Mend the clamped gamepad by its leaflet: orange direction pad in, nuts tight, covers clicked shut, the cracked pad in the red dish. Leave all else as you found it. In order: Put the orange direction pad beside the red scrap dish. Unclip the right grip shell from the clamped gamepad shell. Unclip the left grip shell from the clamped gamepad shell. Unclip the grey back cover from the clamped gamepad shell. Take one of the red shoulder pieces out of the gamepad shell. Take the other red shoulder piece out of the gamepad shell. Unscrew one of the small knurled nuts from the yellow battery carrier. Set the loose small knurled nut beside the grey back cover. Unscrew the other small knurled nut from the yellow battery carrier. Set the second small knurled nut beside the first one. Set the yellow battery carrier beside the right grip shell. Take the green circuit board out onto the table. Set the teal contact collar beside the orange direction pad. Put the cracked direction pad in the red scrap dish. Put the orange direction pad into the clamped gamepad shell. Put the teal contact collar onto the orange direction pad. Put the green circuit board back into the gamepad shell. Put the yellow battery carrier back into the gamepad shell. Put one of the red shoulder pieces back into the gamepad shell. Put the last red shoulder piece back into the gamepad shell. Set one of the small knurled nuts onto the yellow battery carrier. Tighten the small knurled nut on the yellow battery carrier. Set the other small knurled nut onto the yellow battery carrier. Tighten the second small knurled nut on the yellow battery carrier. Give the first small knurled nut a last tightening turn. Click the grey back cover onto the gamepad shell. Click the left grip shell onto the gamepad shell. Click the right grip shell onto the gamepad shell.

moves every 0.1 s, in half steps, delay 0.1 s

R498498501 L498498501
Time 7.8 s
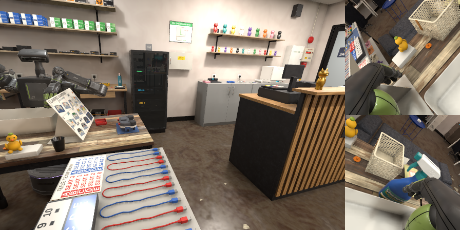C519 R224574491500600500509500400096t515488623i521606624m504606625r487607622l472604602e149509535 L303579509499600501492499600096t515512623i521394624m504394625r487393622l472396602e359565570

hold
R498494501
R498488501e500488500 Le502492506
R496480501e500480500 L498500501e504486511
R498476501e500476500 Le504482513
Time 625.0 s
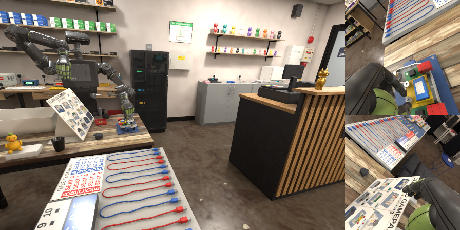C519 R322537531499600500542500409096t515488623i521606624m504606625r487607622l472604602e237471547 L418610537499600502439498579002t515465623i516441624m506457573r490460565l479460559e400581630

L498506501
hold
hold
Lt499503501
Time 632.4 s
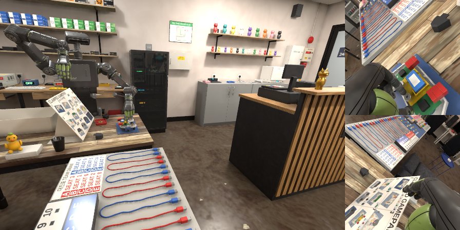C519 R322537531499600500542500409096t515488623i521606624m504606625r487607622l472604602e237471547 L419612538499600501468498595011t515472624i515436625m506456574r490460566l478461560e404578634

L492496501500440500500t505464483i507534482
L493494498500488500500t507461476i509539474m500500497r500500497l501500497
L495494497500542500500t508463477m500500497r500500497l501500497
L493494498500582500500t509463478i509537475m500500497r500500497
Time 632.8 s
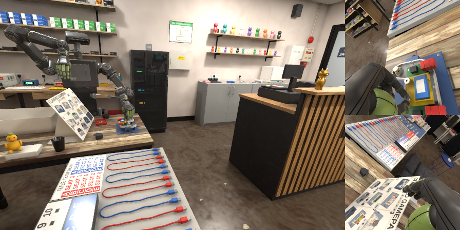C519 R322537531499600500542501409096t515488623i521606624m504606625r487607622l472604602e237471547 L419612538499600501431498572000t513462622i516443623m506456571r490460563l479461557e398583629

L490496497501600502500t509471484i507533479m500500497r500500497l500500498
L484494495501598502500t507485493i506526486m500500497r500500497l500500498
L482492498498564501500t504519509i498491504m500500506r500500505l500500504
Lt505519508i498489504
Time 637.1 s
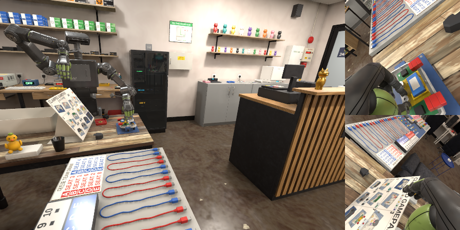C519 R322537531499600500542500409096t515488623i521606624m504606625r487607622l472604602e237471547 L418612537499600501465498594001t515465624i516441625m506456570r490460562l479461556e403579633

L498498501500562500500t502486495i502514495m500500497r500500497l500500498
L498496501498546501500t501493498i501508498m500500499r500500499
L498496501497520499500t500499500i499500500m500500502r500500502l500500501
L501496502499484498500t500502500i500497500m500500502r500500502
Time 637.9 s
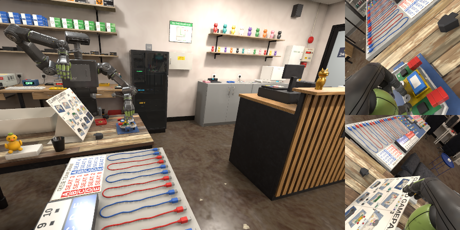C519 R322537531499600500542500409096t515488623i521606624m504606625r487607622l472604602e237471547 L419612537499600501460499592005t515467624i516439625m507456569r491460562l479461555e404577634

Lt501490498i501509497m500501503r499500503l500500503
L496498499502506499500t502479493i503519492m500500499r499499499l500499500
L498498501500536500500t503474489i504524489m500500497r500500497
L501496502500554500500m500500497r500500497l501499498
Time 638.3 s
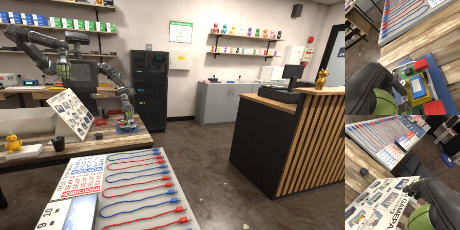C519 R322537531499600500542500409096t515488623i521606624m504606625r487607622l472604602e237471547 L418612537499600501446498584001t514465623i516441624m507457571r490459563l478460557e401581631

L501496502500562500500m500500497r500500497l501499498
L498496501499562498500t507477490m500500497l501499498
L497496499497562499500m500500497r500499497l500500498
L499494498498548501500t505488496i499512495m500500499r500500499l500500499
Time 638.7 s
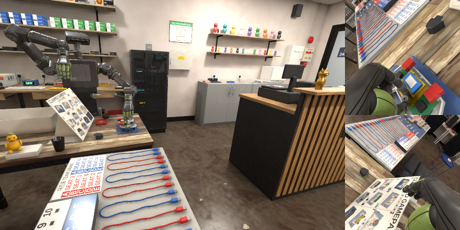C519 R322537531499600500542500409096t515488623i521606624m504606625r487607622l472604602e237471547 L418612537500600501488499599000t511463623i521443624m507457567r490459560l479459554e405576634

Lt501500500i500499500m500500502r500500501l500500501
L501496502500482500500t500501500i500498500
L506496504500442500500
L503496503500418500500i500501500r500500501
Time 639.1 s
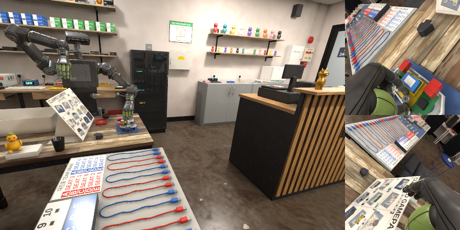C519 R322537531499600500542501409096t515488623i521606624m504606625r487607622l472604602e237471547 L419612537499600501491499600002t511465623i521440624m507457569r490459560l478459555e407574634

L494498500502410499500t504501501i497499500m500500506r500501506l501502505
L489498499501430497500t505492498i496504498m500500504r500500504l501502503
L491498499499466498500t506482494i498513495m500499500r500499500l500501500
L496498499500506500500t505473489i501520491m500500497r500500497l500500497
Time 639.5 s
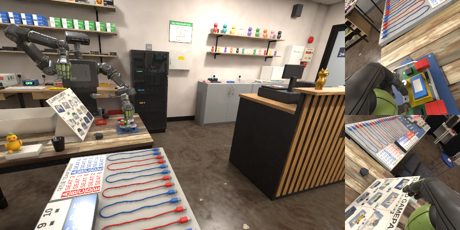C519 R322537531499600500542500409096t515488623i521606624m504606625r487607622l472604602e237471547 L418612537499600501441499580002t513465623i518440624m507457573r490460565l479461558e402580631

L496498499500538500500m500500497r500500497
L498498501500556500500i502520491m500500497r500500497l501499498
L498498501500560500500m500500497l501499498
L500498500500562500500m500500497r500500497l501499498
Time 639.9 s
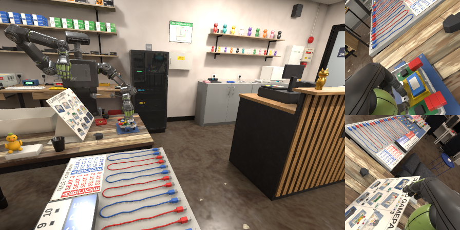C519 R322537531499600500542500409096t515488623i521606624m504606625r487607622l472604602e237471547 L418612537499600501466499594000t512464623i516441623m507456569r490459561l479460555e404578633

L498498501500562500500m500500497r500499497l500499498
L498498501500546500500t503487496i502510497m500500499r500500499l500500499
Lt499500500i500501500m500500502r500500502l500500501
L501498502500484500500t500502500i500499500m500500502r500500502
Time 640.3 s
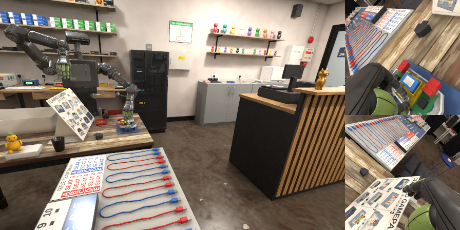C519 R322537531499600500542500409096t515488623i521606624m504606625r487607622l472604602e237471547 L418612537499600501502499600001t512464623i516441624m507456566r490459558l479459553e407573634

L506498504500444500500
L503498503500418500500t500499500e478530499
L494498500500410500500
L489496499499428498500t503499500i499498501m499500506r500501506l500501505
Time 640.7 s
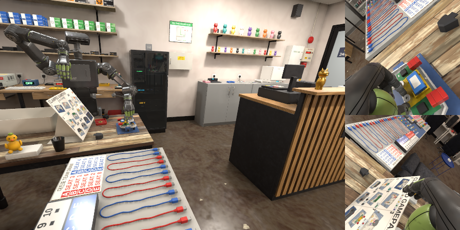C519 R322537531499600500542501409096t515488623i521606624m504606625r487607622l472604602e237471547 L419612537498600501460498592003t512465624i516440624m507456568r490459560l479460554e405576634

L491496499t504489497i501507498m499500504r500501504l500501504
L496498499500506500500t506478492i503517494m500500501r499500500l500500501
L497498499500538500500t504477491i503519492m500500497r500500497l501499498
L497496499500554500500t504476490i503520492m500500497
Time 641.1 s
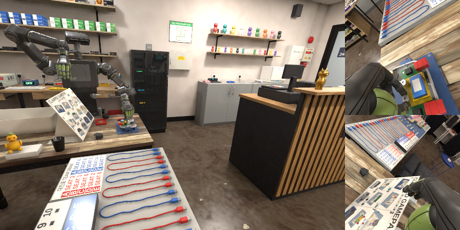C519 R322537531499600500542500409096t515488623i521606624m504606625r487607622l472604602e237471547 L418612537499600501446499584000t513464623i516441624m506456571r490459563l478460557e402580632

L497496499500560500500t505475489i504520491m500500497r500500497l501499498
L497496499500562500500m500500497l500500498
L498496501500562500500m500500497r500500497l500500498
L497496499498546501500t504488496i498511496m500500499r500500499l500500499
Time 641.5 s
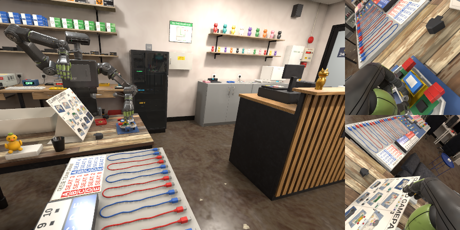C519 R322537531499600500542500409096t515488623i521606624m504606625r487607622l472604602e237471547 L418612537499600501488499599000t510462623i521442624m506456567r490460560l479459554e406575634

Lt503502501i496500500m500500502r500500502l500500501
L501496502499484498500t503503501i496497500r500500502
L506496504502444499500i499498500
L504498505502418499500t501499500i499500500
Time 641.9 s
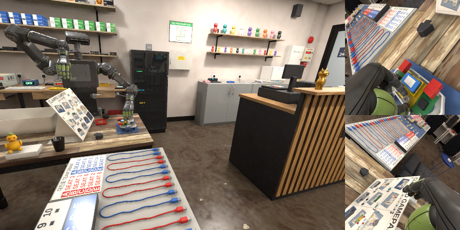C519 R322537531499600500542500409096t515488623i521606624m504606625r487607622l472604602e237471547 L419612537499600501492499600003t511466624i517439624m506456568r490460561l478459555e407574634

L494498500500410500500t501499500
L489498499499428498500t503499501i499499502m500500506r500500505l501502505
L491496499499466498500t503501501i499500502
L496498499500506500500i499502501
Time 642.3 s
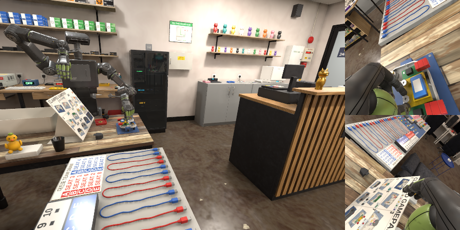C519 R322537531499600500542500409096t515488623i521606624m504606625r487607622l472604602e237471547 L418612537499600501440499580004t513466624i516438625m506457571r490460563l479461558e403579632

L498498501500536500500t502494498i500504498l500500501
L499500503500554500500t502483495i502513495m500500498r500499498l500499498
L499498503500560500500t502479492i503517493m500500497r500500497l501500497
L500498500500562500500t502477491i503519492l501500497
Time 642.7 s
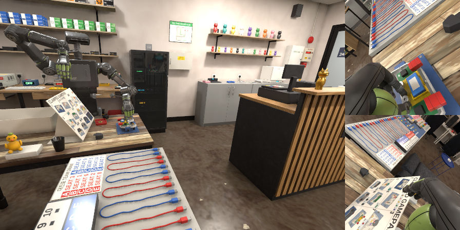C519 R322537531499600500542500409096t515488623i521606624m504606625r487607622l472604602e237471547 L418612537499600501465499594001t515464624i516441625m506456573r490459565l479461559e405577634

L500498500500562500500t503474489i505523489m500500497r500500497l501500497
L500496500499548498500t501487496i502512496m500500499r500500499l500499500
Lt500501500i500499500m500500501r500500501l500500501
L498496501t500502500i500497500
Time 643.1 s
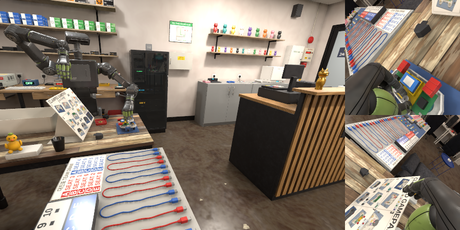C519 R322537531499600500542500409096t515488623i521606624m504606625r487607622l472604602e237471547 L418612537500600501503499600001t516465624i516441625m507456571r491460562l479461556e408573634

Lt499503500i499496500l500500501
L498498501i500497500
hold
Lt500502500i500500501m500500501r500500501l500500501
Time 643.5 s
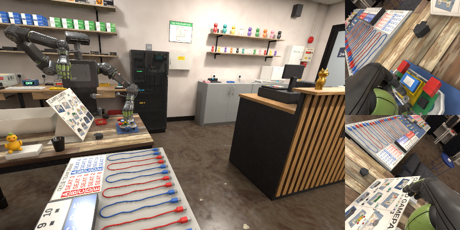C519 R322537531499600500542500409096t515488623i521606624m504606625r487607622l472604602e237471547 L418612537500600501503499600007t515468624i516437625m507456572r491460563l479461558e408572634

Lt500502500i500500501r500500502
Lt500502500i499499501m500500501l500500501
L496498501i499499500l500500501
Lt500501500
hold
Li500499500
hold
L498498501500494500500
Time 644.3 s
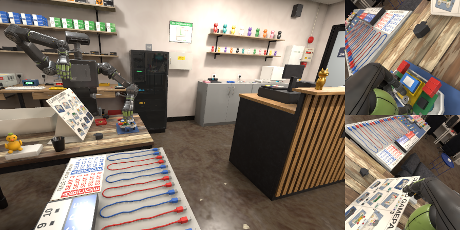C519 R322537531499600500542500409096t515488623i521606624m504606625r487607622l472604602e237471547 L418612537500600501503499600009t515470624i515437625m507456573r491460565l479461559e408573634

L503498503500466500500
L506498504500436500500t501498500i499500500m500500501
L499498503500424500500t500499500r499500501
L491498499500426500500t500495500i500504500
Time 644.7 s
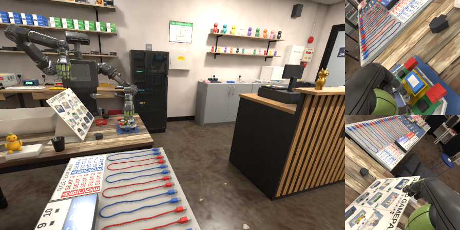C519 R322537531499600500542500409096t515488623i521606624m504606625r487607622l472604602e237471547 L419612537499600501472499596008t515470624i515437625m507456574r491460565l479461559e407574635

L490498497500454500500t500495500
L493498498500488500500i501505500
L498498501500518500500t501490497i502510497m500500499r500500499
L499498503500536500500t503475490i504523490m500500497r500500497l500500498
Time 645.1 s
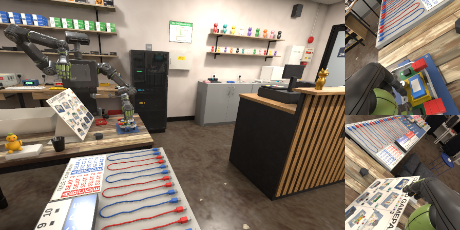C519 R322537531499600500542500409096t515488623i521606624m504606625r487607622l472604602e237471547 L418612537499600501449499586004t515466625i516440626m507456574r490460566l479461559e404578632

L499498503500544500500t503472487i505527487l501500497
L500498500499546498500t501479491i504521491m500500497r500500497
L500498500499546498500t501477490i504522490m500500497r500500497l501499498
L501496502500544500500t501481492i503518492r500500498l500500498
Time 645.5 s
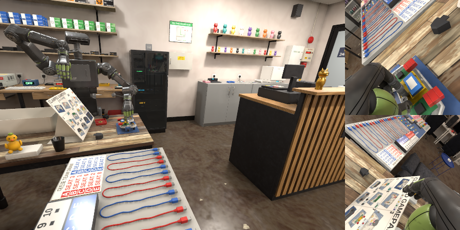C519 R322537531499600500542500409096t515488623i521606624m504606625r487607622l472604602e237471547 L418612537499600501479499598000t517464624i517442625m507456571r490460563l479461557e407575634

L502496499500526500500t500493498i500506498m500500501r500500501l500500501
L502496499500504500500t500501500i498499500
L505496503500472500500t499503500i499496500
L508496506500446500500t499499500i499499500
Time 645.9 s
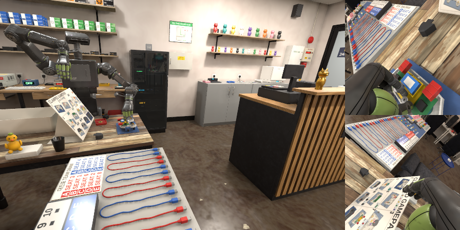C519 R322537531499600500542500409096t515488623i521606624m504606625r487607622l472604602e237471547 L418612537499600501491499600003t518466624i517441625m507456571r490460563l479460557e408573634

L501498504500434500500t499500500i499499500
L491498499499436498500t498495499i500504499m499501503r500500502l500501502
L490498497499462498500t501480493i503518493m500501501r500499500l500500501
L493498498500490500500t503466484i506531484m500500497r500499498l500499498
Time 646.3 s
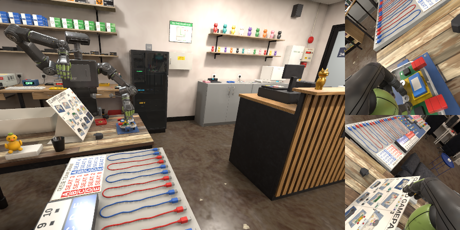C519 R322537531499600500542500409096t515488623i521606624m504606625r487607622l472604602e237471547 L418612537499600501449499586003t516466624i516440625m506457573r490460564l479461558e405577633

L496496499500518500500t505463480i507534480m500500497r500500497l501499497
L496496499500536500500t506463480i507535480m500500497r500500497
L497496499500544500500m500500497r500500497l501499498
L497496499500546500500t504464480l500500498
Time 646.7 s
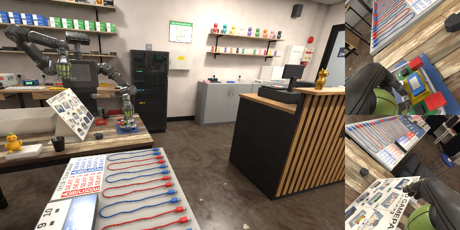C519 R322537531499600500542500409096t515488623i521606624m504606625r487607622l472604602e237471547 L418612537499600501462499593000t518463624i516441624m506457569r490460561l479460555e405576634

L496496499498548501500i507534480m500500497r500499497l500500498
L493496498498544501500t499473487i505526487l500500499
L493496498500526500500t498491497i502509497m500500501r500500501
Lt497502500i500499500l500500501
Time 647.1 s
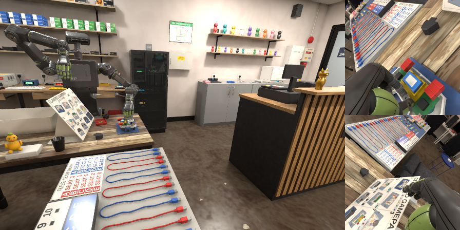C519 R322537531499600500542500409096t515488623i521606624m504606625r487607622l472604602e237471547 L419612537500600501493499600000t522463623i516441624m507456566r490459558l478460553e408573635

Lt498503500i500497500
Lt499503500i499497500
Lt500501500
Li500501500
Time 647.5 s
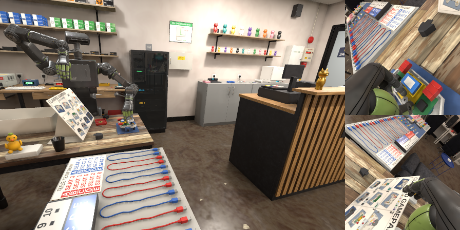C519 R322537531499600500542500409096t515488623i521606624m504606625r487607622l472604602e236471547 L418612537500600501494499600005t520467624i516439624m507456568r490459560l478460554e408572634

hold
hold
hold
L499498503
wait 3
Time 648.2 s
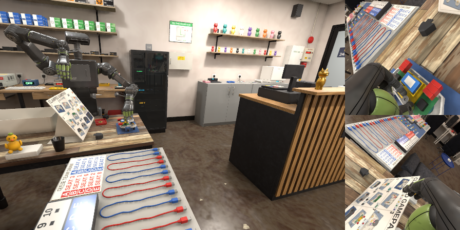C519 R322537531499600500542500409096t515488623i521606624m504606625r487607622l472604602e237471547 L418612537499600501494499600005t520468624i516439625m507456568r490459560l478460554e408572634

Li499500500
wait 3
L498484501
L498470501
L499466498500494500500
L501470496500484500500t498503500i500499500m500500502r500500502l500500502
